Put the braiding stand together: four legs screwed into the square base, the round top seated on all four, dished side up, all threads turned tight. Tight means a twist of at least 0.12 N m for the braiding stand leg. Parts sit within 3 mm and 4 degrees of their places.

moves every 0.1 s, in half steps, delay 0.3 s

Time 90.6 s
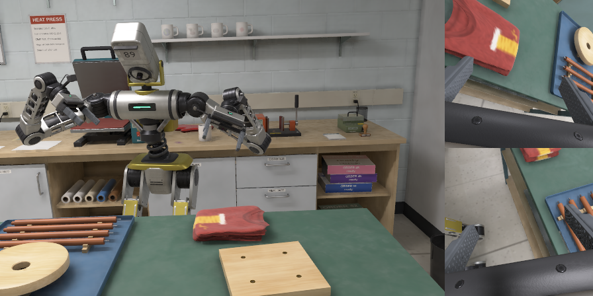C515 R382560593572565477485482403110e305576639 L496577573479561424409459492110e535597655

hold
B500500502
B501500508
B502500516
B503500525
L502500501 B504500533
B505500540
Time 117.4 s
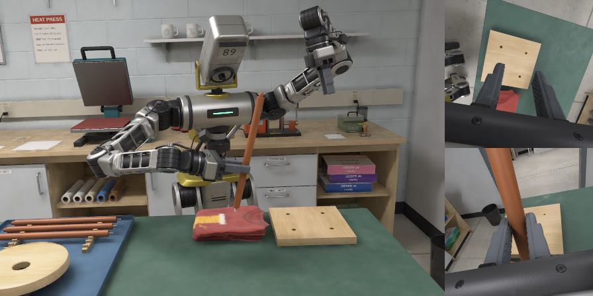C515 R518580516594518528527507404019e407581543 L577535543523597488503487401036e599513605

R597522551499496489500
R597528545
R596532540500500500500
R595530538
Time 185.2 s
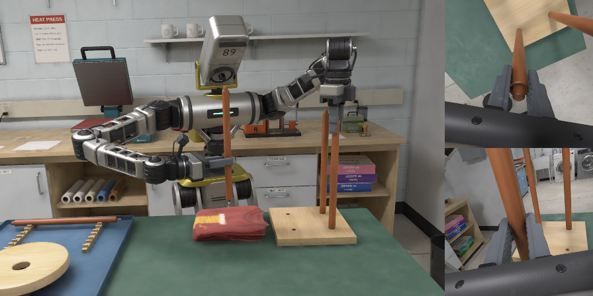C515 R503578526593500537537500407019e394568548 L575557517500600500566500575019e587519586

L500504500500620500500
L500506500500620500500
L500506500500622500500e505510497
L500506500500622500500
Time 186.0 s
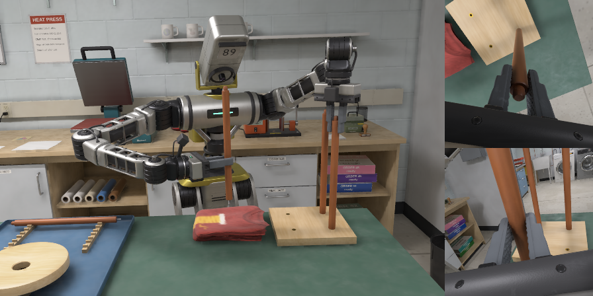C515 R503578526593500537537500407019e394568548 L575557517500600500569500427019e589523585

L500508500500622500500e504508499
L500508500500622500500e504504501
L500508500500622500500e504508499
L500508500500622500500e504510499
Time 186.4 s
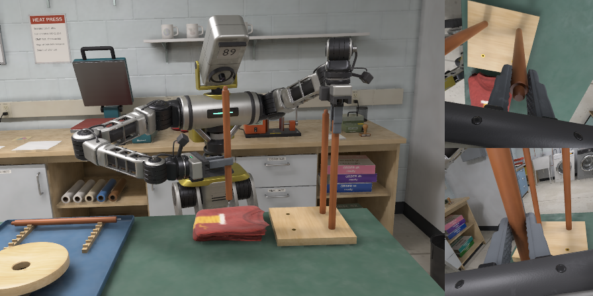C515 R503578526593500537537500407019e394568548 L575558517500600500486500401019e589525584

L500506500498624499500e506510500
L500506500500616500517
L500504500500574500500
L501502498500528500500
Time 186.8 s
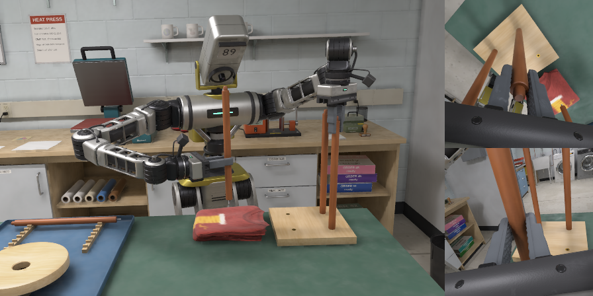C515 R503578527593500537537500407019e394568548 L575558517500600500414500448019e589526584

hold
L500500500
hold
hold
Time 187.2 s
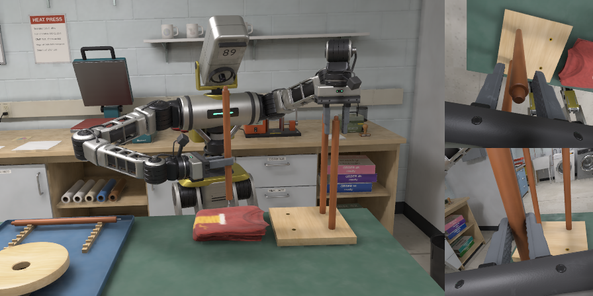C515 R503578526593500537537500407019e394568548 L575558517500600500400500501036e590528583

hold
R511504504 L500492500500478500500
R522508509 L500482500500454500503
R541514518e522504484 L500466500500446500500
R558520523 L497454501500446500503
R574524531 L497446503500446500500e471466499
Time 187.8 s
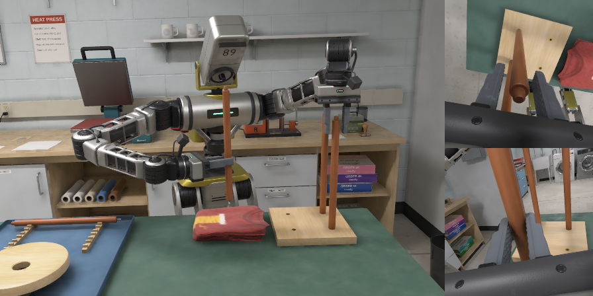C515 R504578527593500537537500407019e395569548 L575558517500600500400500495036e590528583

R582528533 L494442506498446499500e473462504
R586528534 L481446519495446496500e487460519
R586530534 L469458532492446493500e503456535
R583526536 L453470546490446492500e518460548
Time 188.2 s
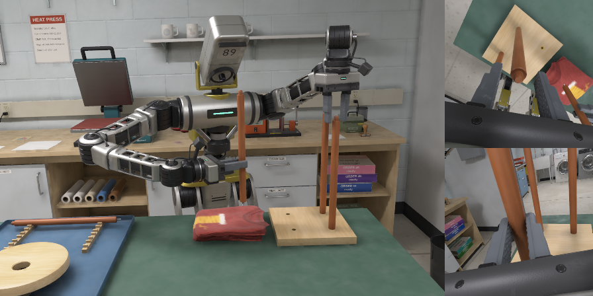C515 R516582531593500537537500407019e401571543 L575549517500600500410500456042e585523582

R580520533 L441478558485446493496e524458556
R570516529 L434486567484446492500e519460559
R560514524 L433488569482444492500e508462551
R545514517 L438488560482446496500e499466542
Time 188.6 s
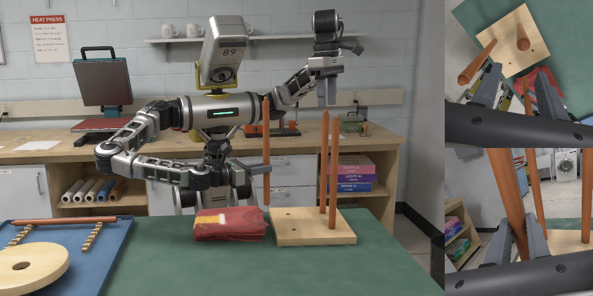C515 R534588539593499537537500407019e415577538 L568539523505600495435500424042e585514589

R532512513 L448490550484446499500e493470535
R516512508 L463494536485446501500e489476526
R506510502 L475496524488450504497e489482520
R501508498 L488498511492470504500
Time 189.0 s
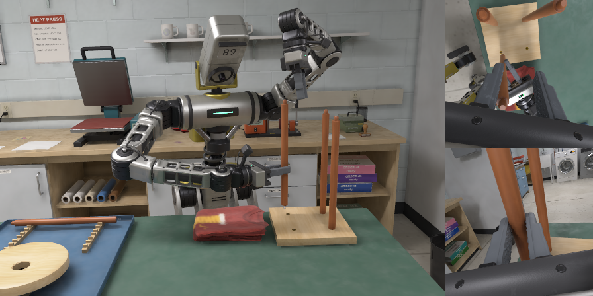C515 R548592544593500537537500407019e428582536 L553536538515598484474489404038e587504602

R500504500 L497500503497490501500
hold
L500500500
hold
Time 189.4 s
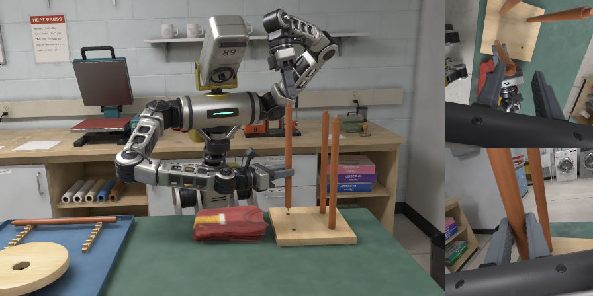C515 R550594545593500537537500407019e428583536 L549535543519596481503481402035e585501605

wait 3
L500500500496478505500
R498502499 L500500500488438511500
R498506499 L500500500482410517500e489482515
R498506499 L498500499481402519500
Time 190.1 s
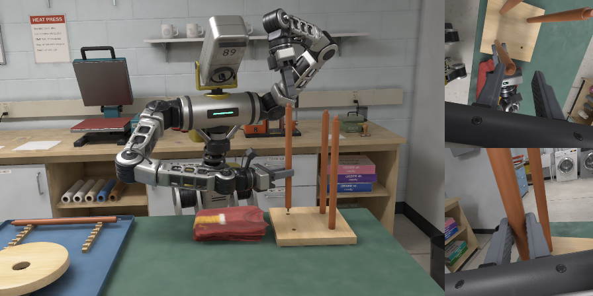C515 R550594545593500537537500407019e428583536 L549535543518597482504481402035e585501605

R499508502 L500498500481402519500e484482518
R500510500 L500498500481400519500
R500510500 L499500502481400519500e484482518
R500508500 L500500500481402519500
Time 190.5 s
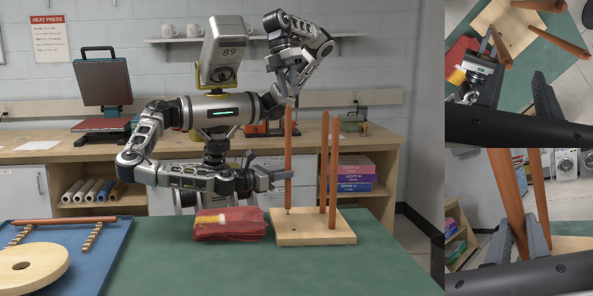C515 R550595545593500537537500407019e428583536 L549536543518597482564474428035e584499607

R500510500 L500500500481402519500e494494506
R500512500 L500500500481400519500
R500512500 L500500500481400519500e500500500
R500510500 L500498500481400519500e506504496
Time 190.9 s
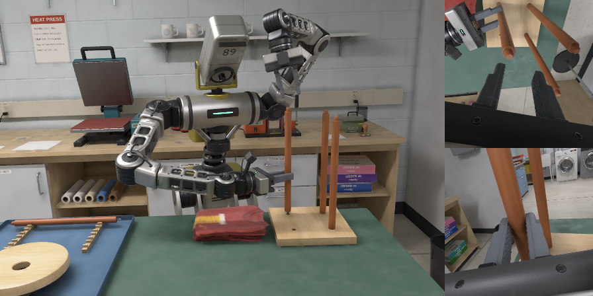C515 R549597545593500537537500407019e428585537 L549535543518597482598480494035e580495611

R500510500 L500500500487424515500
L503502499494462506500
R500500500 L500500500503520497500e502500501
hold
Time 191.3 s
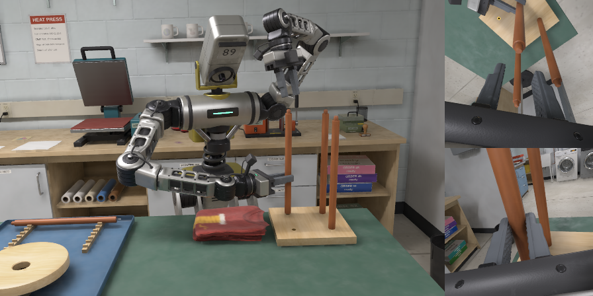C515 R550598545593499537537500407019e429586537 L549535543518597482578497563035e580495611

hold
hold
hold
hold
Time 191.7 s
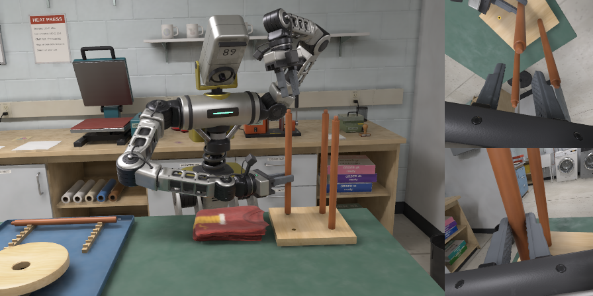C515 R550598545593499537537500407019e429586537 L549535543518597482580496559035e580495611

R500500500499500502519 L500508500497464509500
L497518501496428520500e507508492
L497532503500414525500
L497544503506414527500e520522479
L496550505511414525500e520522479
R498502499 L497552503511414523496e524526478
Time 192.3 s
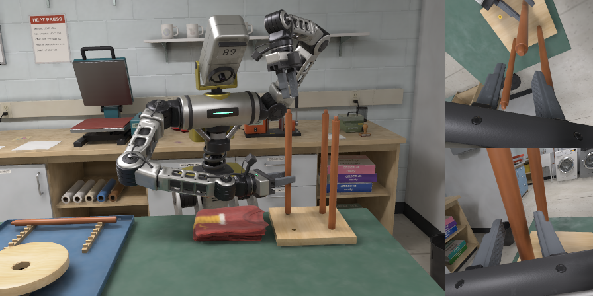C515 R550598545593500537537500407038e429585537 L548538543514598486556504583035e581496609

R491498497 L495552503508412515500
R480496491 L497550501504412508496
R463490486 L497536501501412503500
R448490479 L500524500499418502500
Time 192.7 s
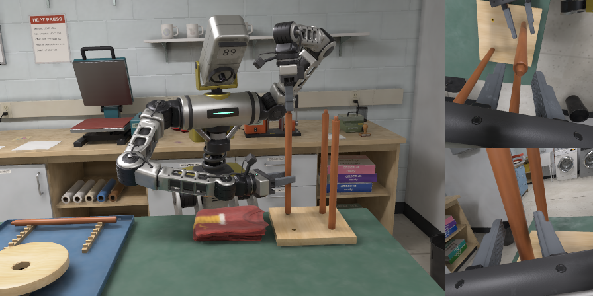C515 R550598545593500537537500407038e428585537 L548547544503600497503503600034e585500606

R442488477 L500512500499448502500
R444488477 L500504500500482500470
R458490482
R472494489
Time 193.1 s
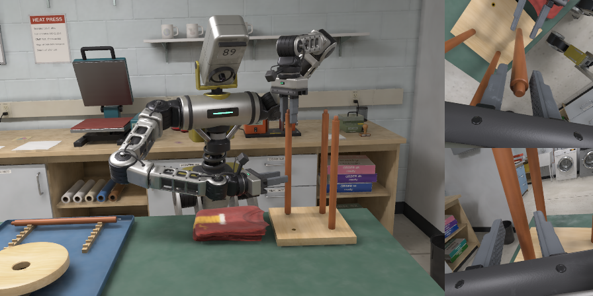C515 R542597542593500537537500407038e422583538 L548556544500600500442500582030e584500606

R487496496
hold
hold
hold
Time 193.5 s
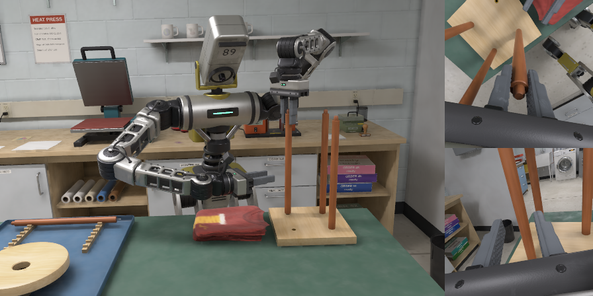C515 R532595538593500537537500407038e414581540 L548556544500600500436500577019e584499606

R491502489501502504500 L500500500500550500500e508508496
R477500474501504509500 L500500500500600500500
R461500453501508515500 L500500500500618500500
R445500436501512523500e461442502 L500500500500620500500e522526484
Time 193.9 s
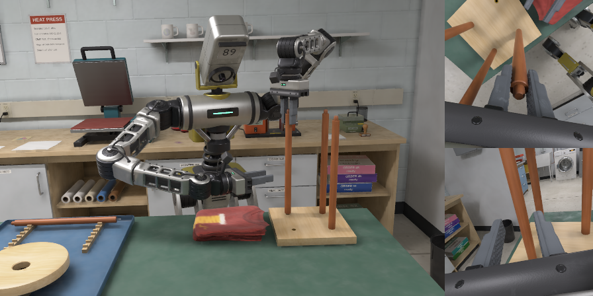C515 R531595537593501536536500407038e413580540 L548556544500600500447500585019e585500606

R429498420501516530500e459426503 L500502500500620500500
R421498409502518532500 L500502500500620500500
R415500407503520535500 L500502500500622500500
R412500410505522535500 L500502500500622500500e516526484
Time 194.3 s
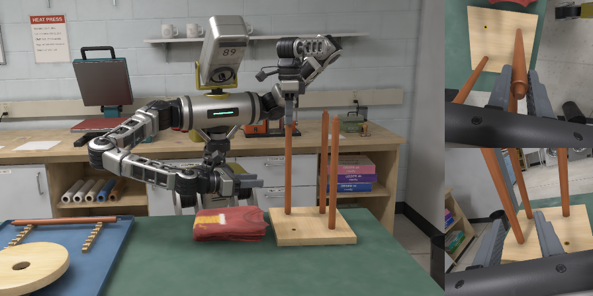C515 R522594527594513530530505405038e408573540 L548556544500600500522500598019e589505603

R409500419507526536500 L500502500500620500500
R406502427509530537500 L500502500500620500500
R402504434512534535500 L500502500500622500500e511524487
R399506442514538534500 L500502500500622500500
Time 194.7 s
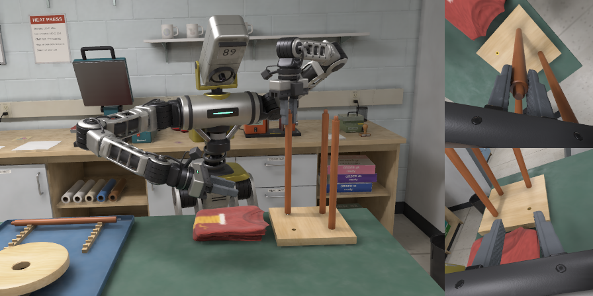C515 R501594506591539514508515402038e398556544 L547556544500600500594500534019e593512599

R400506450515540532500e471458530 L500502500500620500500
R404506460515542530500e473462531 L503502499500620500500
R408506474517542526500e470476534 L500502500500622500500
R410508485520544523500e467492536 L500502500500622500500
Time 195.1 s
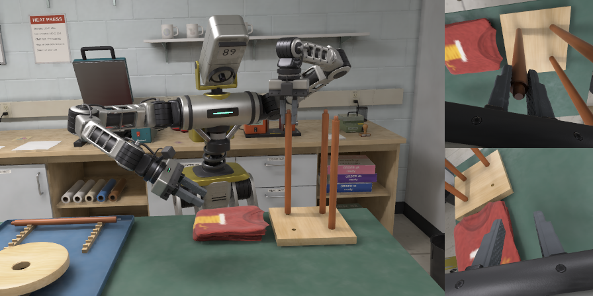C515 R479595493580560495477523406038e391547550 L547556544500600500585500447019e596518596

R413510495521546520500e467506537 L500502500500620500500e503518491
R416510500522548518500e466516539 L502502501500620500500e501504498
R416510506522548516500e469518536 L500502500500620500500e500502500
R417510509522548516500 L500502500500622500500e499496502
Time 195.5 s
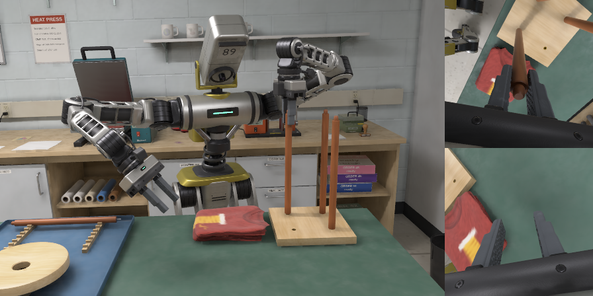C515 R460597489564575481444528422038e384545558 L548556544500600500512500401019e597522593

R422510514522548511500 L500502500500622500500
R425510522521548507500 L500502500498622499500e500500500
R427512531522548505500 L501502498500620500500e500500500
R429512536520550502500 L501502498500620500500e499494504
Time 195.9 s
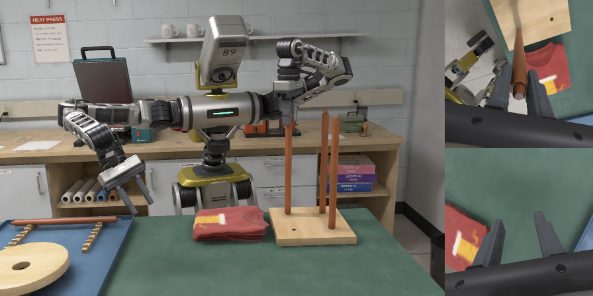C515 R444599491549583474420531448038e379548564 L547556544500600500438500421019e597522593

R432512539521550501500 L500502500498622499500e502500501
R433512543520550498500 L500502500498614499510
R433512543520550498500 L501502498500572500500
R433514545520550498500 L500500500500526500500
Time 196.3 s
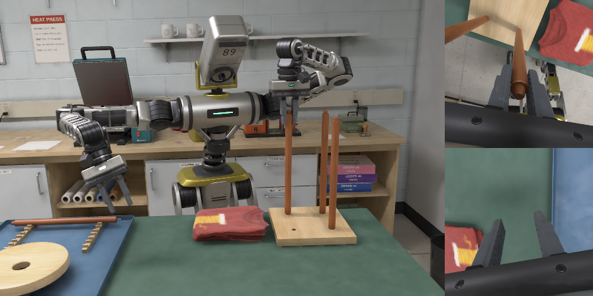C515 R426601499536589472407535490038e372555577 L547556544500600500401500510019e597522593

R436512548518550497500 L500498500
R439512551516552495500
R440514556515552492500
R443514559511552491500
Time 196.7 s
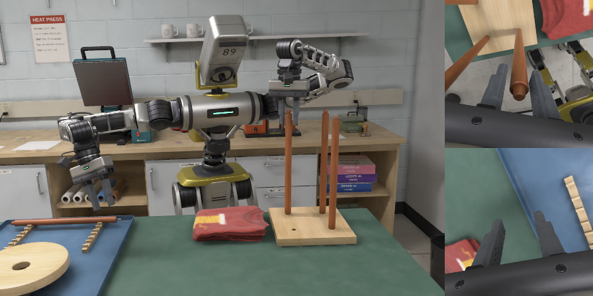C515 R412604509527592472411535530038e368564589 L548556544500600500409500541029e597524592

R443514563509550490500
R445514566510550489500
R447514565508552488500
R447514565508552490500
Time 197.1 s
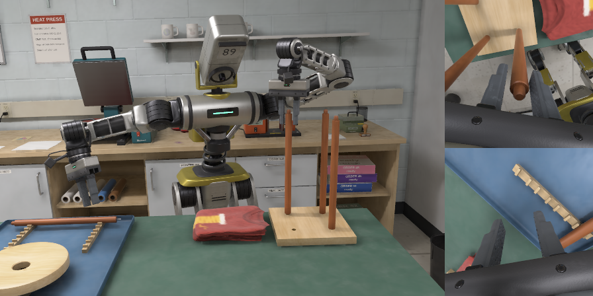C515 R401606520523593470429537561038e368571601 L548556544500600500409500541029e597524592

R445514566508552488500e524530575
R445514564508550488500e526528568
R452512558508546490500e526524561
R460510550507538492500e522514547
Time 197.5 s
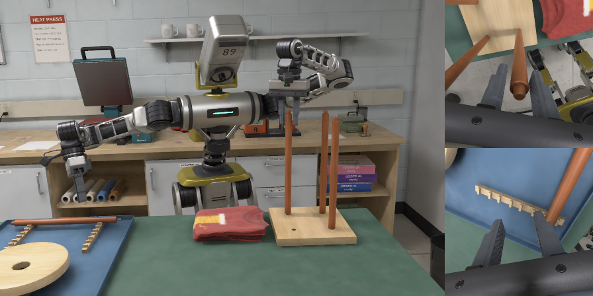C515 R389609534519593468461537584038e371578618 L548556544500600500409500541029e597524592

R472508535504528493500
R480506523503518497500
hold
R497500503500502500500
